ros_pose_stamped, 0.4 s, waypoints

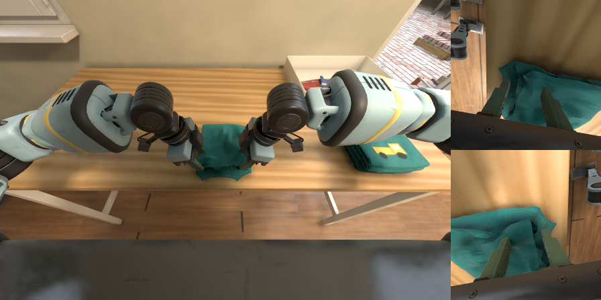R 446 -55 853, 7 28 -96, -100 1 -7, 48. L 443 76 854, 6 -28 -96, 100 0 6, 48. Base. Head 0 55. Camera 206 0 1239, 57 0 -82, 0 -100 0
right_pose: {position: {x: 0.4456, y: -0.0546, z: 0.8530}, orientation: {x: -0.699, y: 0.700, z: 0.076, w: 0.126}}
right_gripper: {position: 0.0480}
left_pose: {position: {x: 0.4433, y: 0.0763, z: 0.8545}, orientation: {x: 0.702, y: 0.697, z: -0.076, w: 0.121}}
left_gripper: {position: 0.0482}
base: {forward: 0.0000, left: 0.0000, turn_left: 0.000}
head: {pan: 0.000, tilt: 0.960}

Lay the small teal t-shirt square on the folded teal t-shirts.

right_pose: {position: {x: 0.4477, y: -0.0498, z: 0.8319}, orientation: {x: -0.699, y: 0.700, z: 0.076, w: 0.126}}
left_pose: {position: {x: 0.4452, y: 0.0697, z: 0.8329}, orientation: {x: 0.700, y: 0.699, z: -0.073, w: 0.124}}
head: {pan: 0.000, tilt: 0.958}
